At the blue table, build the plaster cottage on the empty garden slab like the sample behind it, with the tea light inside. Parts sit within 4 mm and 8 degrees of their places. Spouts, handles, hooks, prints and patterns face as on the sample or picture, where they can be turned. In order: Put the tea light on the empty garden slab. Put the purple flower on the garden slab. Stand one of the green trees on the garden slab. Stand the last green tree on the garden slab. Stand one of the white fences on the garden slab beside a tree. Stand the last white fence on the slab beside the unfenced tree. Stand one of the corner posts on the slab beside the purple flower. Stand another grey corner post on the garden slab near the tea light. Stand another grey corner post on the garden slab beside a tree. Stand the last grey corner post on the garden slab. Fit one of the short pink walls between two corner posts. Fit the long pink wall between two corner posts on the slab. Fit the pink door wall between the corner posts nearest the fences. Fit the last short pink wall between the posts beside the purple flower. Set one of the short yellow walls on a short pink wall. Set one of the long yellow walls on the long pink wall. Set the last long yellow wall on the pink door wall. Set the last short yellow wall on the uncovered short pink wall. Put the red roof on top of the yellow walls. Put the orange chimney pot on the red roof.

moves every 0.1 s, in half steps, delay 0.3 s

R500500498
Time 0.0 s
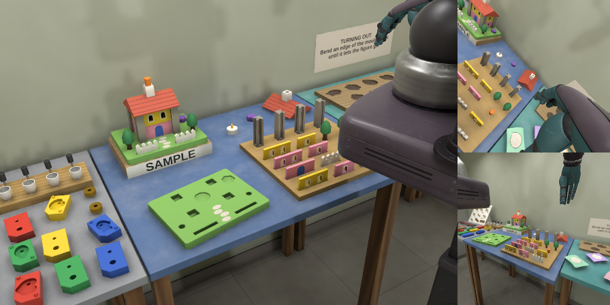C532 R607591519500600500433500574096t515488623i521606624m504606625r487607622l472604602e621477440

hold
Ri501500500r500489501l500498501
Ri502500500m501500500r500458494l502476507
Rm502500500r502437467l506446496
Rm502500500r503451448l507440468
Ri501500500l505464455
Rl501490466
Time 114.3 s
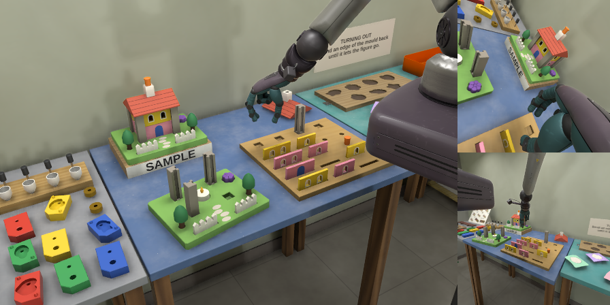C532 R520635512499600500408499538039t515520624i524574625m507574625r490540566l479539560e602515497

R575504590502548500500e520502499
R575508590502548500500e514506502
R570514586500546500500e508510504
R564522580500544500500e504524510
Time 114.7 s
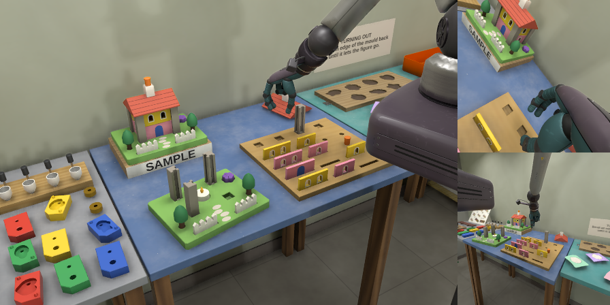C532 R532635527500600500422500563039t515520624i524574625m507574625r490540566l479539560e608515496

R552532565500536500500
R535544541500524500500
R521546521
R508540508
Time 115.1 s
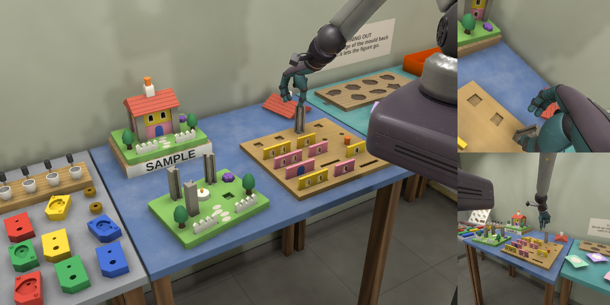C532 R545638544500600500444500583039t515520624i524574625m507574625r490540566l479539560e611516497

R502526502502502500500
R500514498
hold
hold
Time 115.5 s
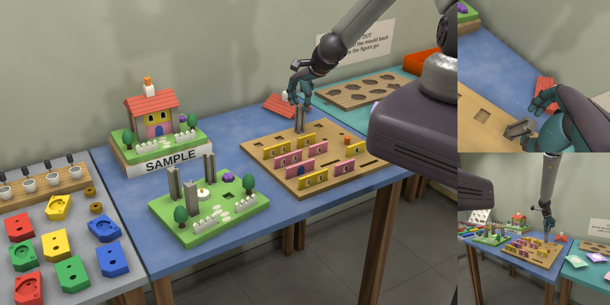C532 R549645550500600500453500588039t515520624i524574625m507574625r490540566l479539560e612523499

hold
hold
hold
R498498496
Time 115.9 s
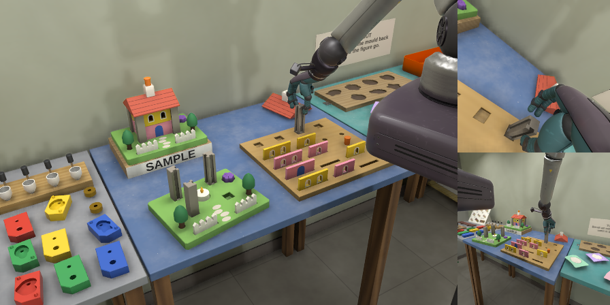C532 R549647550500600500454500589039t515520624i524574625m507574625r490540566l479539560e613526500

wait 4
Rt500505500i499495500m500495500
hold
Rt500505500i500495500m500495500
Rt500504500i500495500m500495500
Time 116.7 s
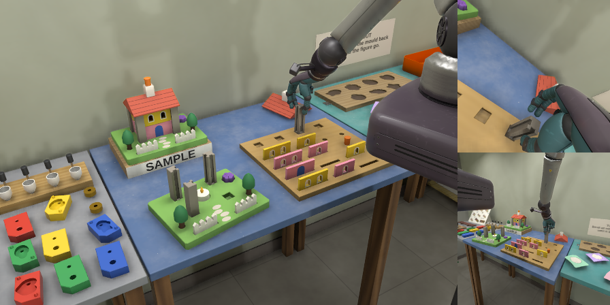C532 R549647550500600500454500589038t515520624i524574625m507574625r490540566l479539560e613526500

Rt500504500i500495500m500495500
Rt500504500i500495500m500495500
Rt500505500i500495500m500495500
Rt499500500i500495500m500495500
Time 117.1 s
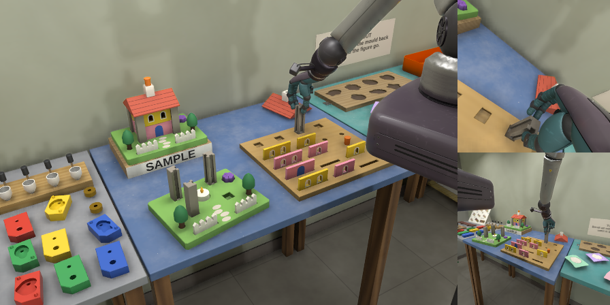C532 R549647550500600500454500589025t515526624i524566625m507566625r490540566l479539560e613526500

Rt500503499i500499499m499499499
R500500496t501508498i499498499m499499499r500500498l500501498
R500496496t501510497r500500497l501500497
R500486498t501508498i499496499m500497499r500500497l501500497
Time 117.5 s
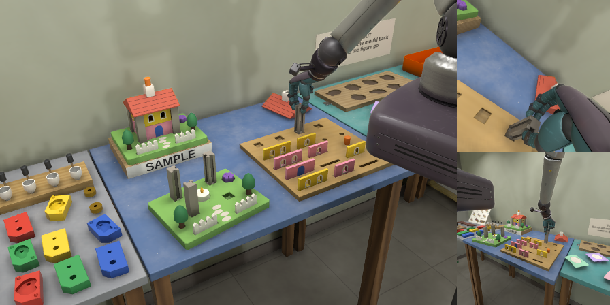C532 R549647550500600501454500589019t515527625i524562626m507561626r490540566l479539560e613526500

R498474494500502500500r500500497l501501497
R494460488500504500500r500500497l501500498
R483450472500512500500r500500497l500500498e482454485
R471446453500522500500r500500497l500500498e476454485
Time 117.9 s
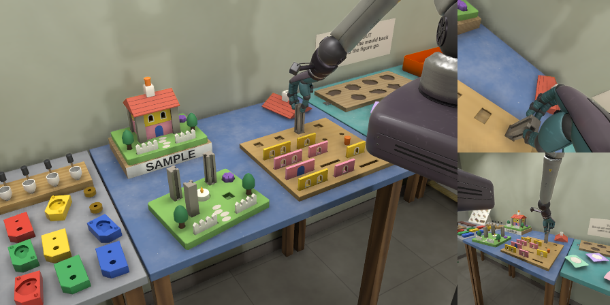C532 R549646549500600501454500589018t515530624i523563626m506563625r490540563l479539557e613525500

R456450431500532500500e464456485
R446454415500540500500e450466489
R437460406500544498500t500506499r500501499l500501499e436474492
R435464402500548498500
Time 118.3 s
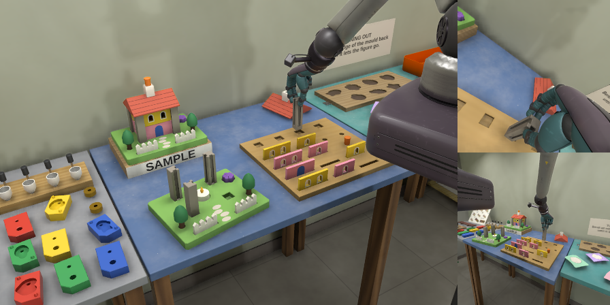C532 R546638545500600500461499592018t515530624i523563625m506562625r490540559l479540554e610518498

R435470398500548498500
R435470398500548500500i500496499r499501499l500501499
R435472398500548500500e410500495
R435472400500548500500e410506493
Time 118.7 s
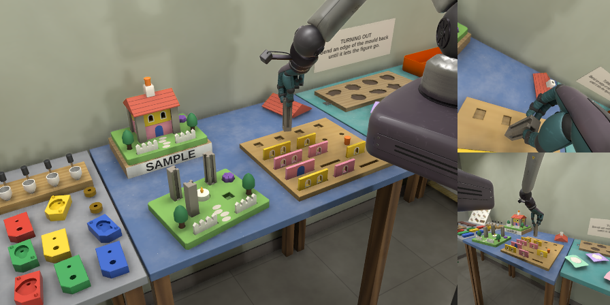C532 R536632530500600500486500599018t515529624i523563625m506562625r490541558l478541553e601513496

R435472400498548498500e408512491
R435472400498548498500
R433472400498548500500
R435472400500548500500
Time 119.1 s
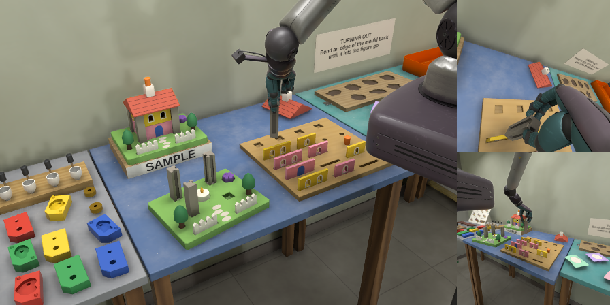C532 R526628516500600501510499599018t515529624i524563625m506562625r490541557l478542552e587512495

R435472400500548500500
R435472400500548500500
R435476400500548500500e411530470
R437484402500548500500
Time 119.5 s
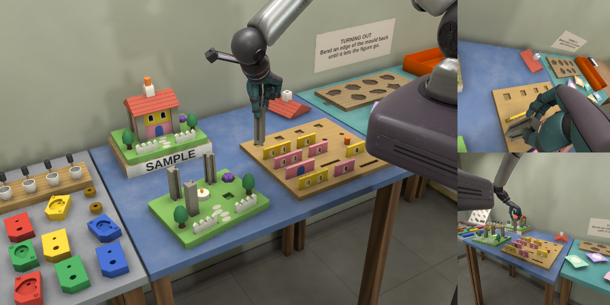C532 R513623497500600500540500592018t515529624i524563625m506562625r490541557l478542552e571514492

R439502404498546500500
R441526410498544500500
R450552421498538500500
R462572439500530500500
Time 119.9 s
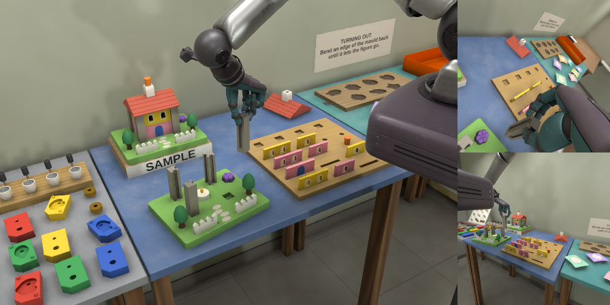C532 R502620481500600500564500577018t515529624i524563625m506562625r490541557l478542552e556518487

R477584459500520500500
R489582476
R496570488
R500552496500502500500
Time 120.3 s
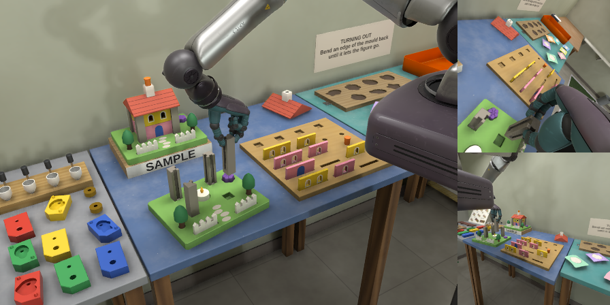C532 R494628468501600500579500562018t515529624i524563625m506562625r490541557l478542552e542528481

R502532500
hold
hold
R502498500500500502500
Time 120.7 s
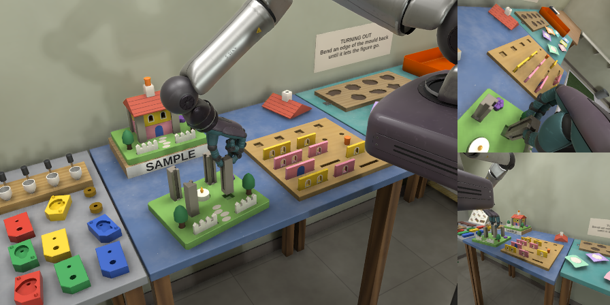C532 R493640466501600500581499559018t515529624i524563625m506562625r490541557l478542552e536538479

hold
hold
hold
hold
R504498502
